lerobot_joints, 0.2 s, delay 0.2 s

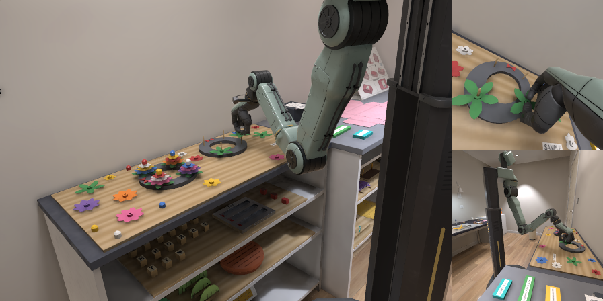R joints 66 17 112 3 -92 -3, 334 -507 68, 0 0 -100, 47 -88 0, 1, tips 22 42 129, 24 71 131, 8 53 80, -13 50 71. Torso joints 575. Base. Camera 324 800 514, 6 -93 -37, -100 -4 -6
{"j1.pos": 66.3, "j2.pos": 17.1, "j3.pos": 111.8, "j4.pos": 2.6, "j5.pos": -92.1, "j6.pos": -3.2, "grip.pos": 1, "thumb_x.pos": 22.2, "thumb_y.pos": 42.4, "thumb_z.pos": 128.9, "index_x.pos": 24.1, "index_y.pos": 71.0, "index_z.pos": 130.7, "middle_x.pos": 8.2, "middle_y.pos": 53.3, "middle_z.pos": 80.2, "ring_x.pos": -13.4, "ring_y.pos": 50.1, "ring_z.pos": 71.0, "t1.pos": 575.4, "forward.pos": 0.0, "left.pos": 0.0, "turn_left.pos": 0.0}

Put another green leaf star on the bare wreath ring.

{"j1.pos": 66.3, "j2.pos": 16.4, "j3.pos": 110.9, "j4.pos": 2.5, "j5.pos": -90.4, "j6.pos": -3.3, "grip.pos": 0, "thumb_x.pos": 22.4, "thumb_y.pos": 45.2, "thumb_z.pos": 127.8, "index_x.pos": 24.2, "index_y.pos": 68.7, "index_z.pos": 129.7, "middle_x.pos": 8.3, "middle_y.pos": 53.4, "middle_z.pos": 79.6, "ring_x.pos": -13.5, "ring_y.pos": 50.3, "ring_z.pos": 70.9, "t1.pos": 575.4, "forward.pos": 0.0, "left.pos": 0.0, "turn_left.pos": 0.0}
